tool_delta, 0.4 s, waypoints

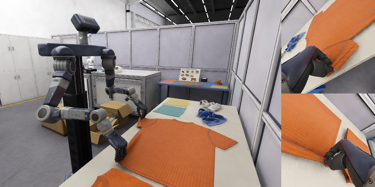R -101 506 664, 0 100 0, 89 0 -46, 0, tips 14 40 124, 21 52 126, 6 53 126, -13 47 121, -27 49 109. L 11 507 1159, 1 100 0, -89 1 46, 0, tips 16 -38 125, 22 -51 126, 5 -49 126, -12 -47 122, -28 -49 109. Base. Camera 1346, 0 25 97, 100 -1 0

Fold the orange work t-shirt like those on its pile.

R500497500501500500500t506538479i498477489m499488494r500501500l500501500 L500504500499501500500t505461479i497521489m500512493r500499500l500499500 B500500500
